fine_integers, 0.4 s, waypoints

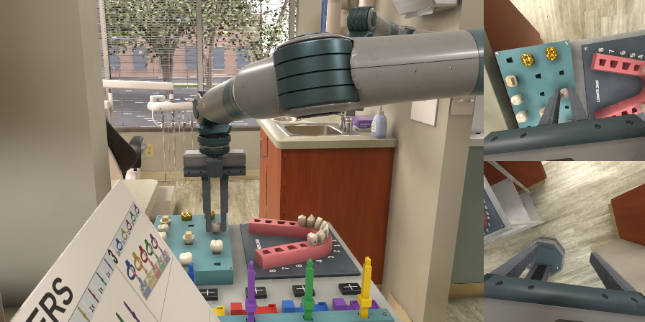R 477 -213 228, 0 0 -100, 0 -100 0, 128. L 663 324 20, 0 0 -100, -87 -50 0, 21. Base. Camera 246 1055 374, 42 -87 -24, -90 -44 0
47656,-21300,22785,-31416,0,30,12800,66320,32429,2003,27172,-15678,6,2102,0,0,0

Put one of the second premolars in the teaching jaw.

47666,-21278,22781,-31414,-1,14,12800,65957,32108,6216,27852,-14416,27,1828,-3,-2,-5
